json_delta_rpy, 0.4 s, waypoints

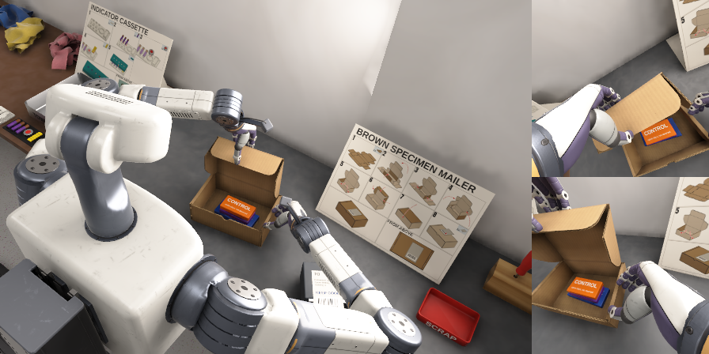R 516 -32 87, -14 69 -71, 99 13 -7, 44, tips 16 17 124, 21 76 125, 4 76 125, -12 77 122, -28 79 109. L 566 116 217, -18 -4 -98, -96 -19 18, 57, tips 15 -13 124, 21 -85 125, 4 -85 125, -12 -85 121, -27 -87 109. Base. Camera -204 -427 1134, 59 35 -73, 57 -82 6

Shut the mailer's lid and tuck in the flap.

{"right": {"position": {"x": -1.4, "y": 0.9, "z": -11.7}, "rotation": {"roll": -0.7, "pitch": 0.5, "yaw": 0.1}, "grip": 0.45, "thumb": {"thumb_x": -8.9, "thumb_y": 1.2, "thumb_z": -0.9}, "index": {"index_x": -0.1, "index_y": 0.9, "index_z": 0.1}, "middle": {"middle_x": 0.0, "middle_y": 0.4, "middle_z": 0.8}, "ring": {"ring_x": 0.0, "ring_y": -0.1, "ring_z": 0.0}, "little": {"little_x": 0.0, "little_y": -0.2, "little_z": 0.0}}, "left": {"position": {"x": 6.2, "y": 1.1, "z": -8.4}, "rotation": {"roll": 0.0, "pitch": 0.3, "yaw": 0.0}, "grip": 0.41, "thumb": {"thumb_x": 1.4, "thumb_y": -27.9, "thumb_z": -6.0}, "index": {"index_x": -0.5, "index_y": 15.8, "index_z": -1.1}, "middle": {"middle_x": 0.3, "middle_y": 8.0, "middle_z": -0.7}, "ring": {"ring_x": 0.0, "ring_y": 6.0, "ring_z": 0.0}, "little": {"little_x": 0.0, "little_y": 5.0, "little_z": 0.0}}, "base": {"forward": 0.0, "left": -0.1, "turn_left": 0.0}}
